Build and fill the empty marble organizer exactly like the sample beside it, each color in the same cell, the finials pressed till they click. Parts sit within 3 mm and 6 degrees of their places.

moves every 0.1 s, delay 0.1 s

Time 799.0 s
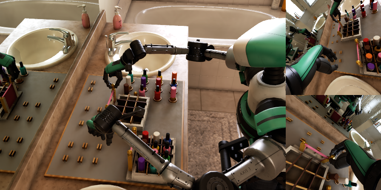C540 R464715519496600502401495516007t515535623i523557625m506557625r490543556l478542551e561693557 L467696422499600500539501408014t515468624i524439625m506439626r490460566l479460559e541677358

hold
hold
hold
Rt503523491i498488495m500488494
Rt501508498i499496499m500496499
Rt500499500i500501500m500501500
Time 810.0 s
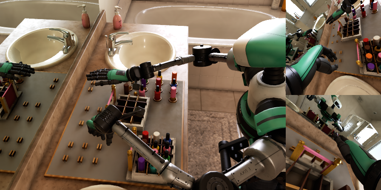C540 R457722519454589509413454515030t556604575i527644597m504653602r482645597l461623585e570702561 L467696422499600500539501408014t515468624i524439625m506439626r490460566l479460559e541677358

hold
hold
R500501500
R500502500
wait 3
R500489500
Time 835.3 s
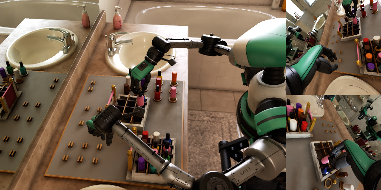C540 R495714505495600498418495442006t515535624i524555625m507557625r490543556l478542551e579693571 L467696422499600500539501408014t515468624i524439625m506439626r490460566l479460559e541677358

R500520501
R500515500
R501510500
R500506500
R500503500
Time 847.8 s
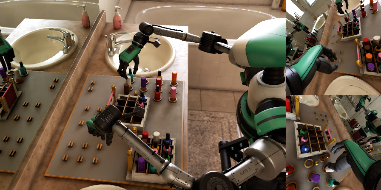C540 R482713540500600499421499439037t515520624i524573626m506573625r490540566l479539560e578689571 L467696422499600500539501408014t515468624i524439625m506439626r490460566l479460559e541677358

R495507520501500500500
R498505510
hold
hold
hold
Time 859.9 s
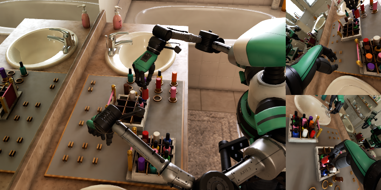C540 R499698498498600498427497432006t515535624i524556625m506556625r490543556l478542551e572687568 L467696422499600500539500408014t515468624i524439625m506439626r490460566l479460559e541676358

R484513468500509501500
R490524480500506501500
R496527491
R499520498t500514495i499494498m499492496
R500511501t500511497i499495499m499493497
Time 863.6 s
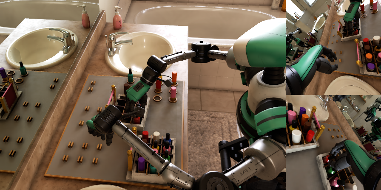C540 R492723483497600496419495442023t515527625i523566625m507566625r490540565l479539560e567697561 L467696422499600500539501408014t515468624i524439625m506439626r490460566l479460559e541677358

R507475519500493500500
R513481536501486500500
R517489548500482500500
R518496553500481500500
R518500554500481500500
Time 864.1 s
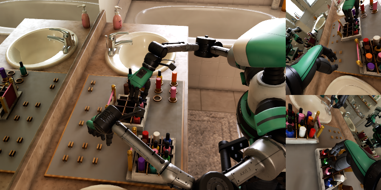C540 R496713496497600496429495429025t515527625i523567625m507567625r490540566l479539560e574693568 L467696421499600500539501408014t515468624i524439625m506439626r490460566l479460559e541677358

R519502554501481499500
R519502554501481499500e526492514
R519502554500480500500e524491512
R519502554500480500500
R519503554501481499500
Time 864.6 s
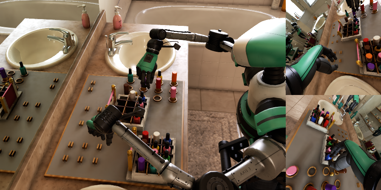C540 R506713524499600495457495410025t515526625i523568625m507567625r490540566l479539560e589689577 L467696421499600500539501408014t515468624i524439625m506439626r490460566l479460559e541677358

R519503554501481499500
R518503554500481500500
R517502549500483500500
R515502543501485499500
R512502533501488499500
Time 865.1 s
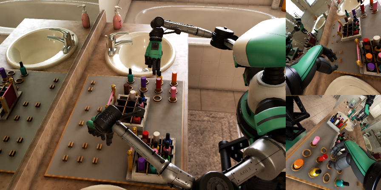C540 R515715551499600494489494401025t515526625i523568625m507567625r490540566l479539560e595688579 L467696422499600500539501408014t515468624i524439625m506439626r490460566l479460559e541677358

R508502522501492499500
R504501512501496499500
hold
hold
hold
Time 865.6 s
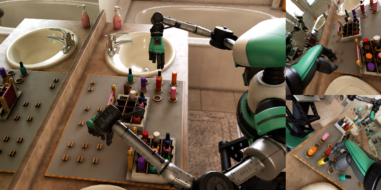C540 R519715561501600495502495400025t515526625i523568625m507567625r490540566l479539560e594687578 L467696422499600500539501408014t515468624i524439625m506439626r490460566l479460559e541677358

hold
R501510501
R501520502t500504500i500498500m500498500
R501522502t500506500i500496500m500496500
R500518502t500506500i500496500m500496500
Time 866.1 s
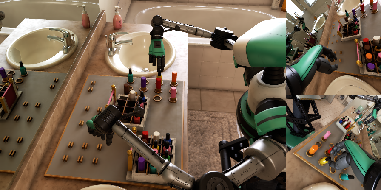C540 R519720562501600495502495400022t515528625i523566625m507566625r490540566l479539560e594688579 L467696422499600500539501408014t515468624i524439625m506439626r490460566l479460559e541677358

R501513501t500505500i500495500m500496500
R501508500t500505500i500495500m500496500e502498501
Rt500505500i500495500m500496500
R500500500t500505500i500495500m500495500
Rt500500499i500495500m500501500
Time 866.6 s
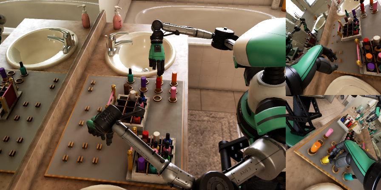C540 R519725562501600496502495400009t515535625i524559626m507560625r490540566l479539560e595689579 L467696422499600500539501408014t515468624i524439625m506439626r490460566l479460559e541677358

Rt500505498i500498499m499498499
Rt501512496i499497498m499495498r500500498l500500498
Rt502515496i499496498m499494498r500500497
Ri499495498l501500497
Rt501512496m500494497r500500497
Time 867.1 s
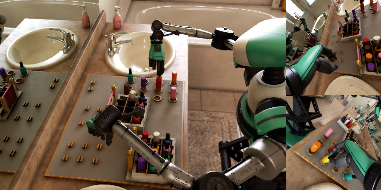C540 R519725562501600495502495400006t515538624i524558625m506560625r490540563l479539558e595689579 L467696422499600500539500408014t515468624i524439625m506439626r490460566l479460559e541677358

Ri499494498r500500497l501501497
Rr500500497
hold
Rt500511496r500501497l500500498
hold
hold
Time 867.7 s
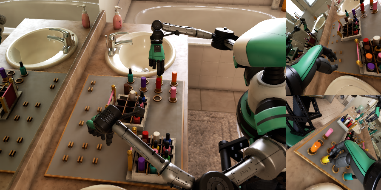C540 R519725562501600495502495400006t515538624i524558625m506560625r491540559l479540554e595689579 L467696422499600500539501408014t515468624i524439625m506439626r490460566l479460559e541677358

R500489500r499501498l500501498
R500478499
R498467496500505501500
R496461491500510500500t501512496r500502499l500501499
R491460483500514500500t501514495i498493498m500493497
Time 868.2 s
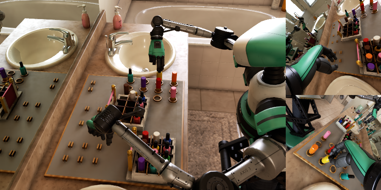C540 R519718561500600496499496400006t515538624i524558625m506559625r490541556l479541551e595687579 L467696422499600500539500408014t515468624i524439625m506439626r490460566l479460559e541677358

R485465475500516500500t501515494m500492496
R479473468500518500500t501516494i498492497
R476481463500518500500
R475488460500518501500e488499496
R475492459500518501500e487499495
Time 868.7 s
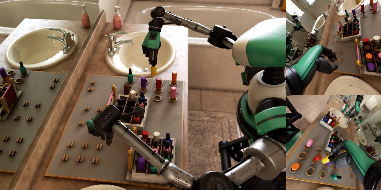C540 R510702548500600496471497404005t515538624i523557625m506559625r490543556l478542551e590685578 L467696422499600500539500408014t515468624i524439625m506439626r490460566l479460559e541677358

R475494459499518501500e485500494
R475495459499518501500
R474495459500518501500
R474497459500518500500
R474501459500518500500
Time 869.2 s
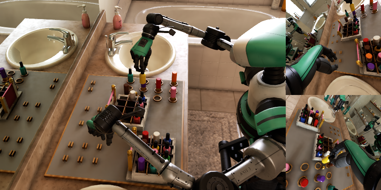C540 R497698527498600497442497419005t515538624i523557625m506559625r490543556l478542551e581685574 L467696422499600500539500408014t515468624i524439625m506439626r490460566l479460559e541677358

R476506460500518501500
R480515467500516501500
R485521477500513501500
R492523488500509501500
R498519496
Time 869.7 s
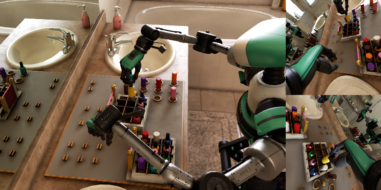C540 R485703509497600498421497439005t515538624i523557625m506559625r490543556l478542551e571687567 L467696421499600500539500408014t515468624i524439625m506439626r490460566l479460559e541677358

R500511500t500510497i499495498m500494498
hold
hold
Rt500511496
hold
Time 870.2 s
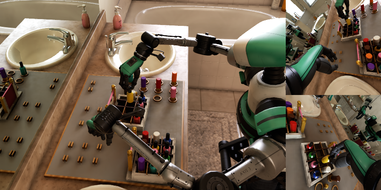C540 R484708507496600498419496442006t515537624i524557625m506559625r490543556l478542551e571689567 L467696422499600500539501408014t515468624i524439625m506439626r490460566l479460559e541677358

hold
R501509500500500499500
R501519499
R501525499
R500524500e506505503
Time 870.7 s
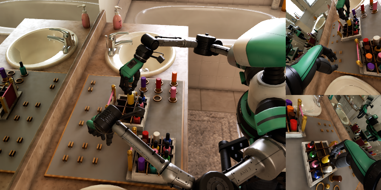C540 R485712507497600498419497442006t515537624i524557625m506559625r490543556l478542551e572691567 L467696422499600500539501408014t515468624i524439625m506439626r490460566l479460559e541677358

R501520500
R501515500
R500510500
R500506500
R500503500
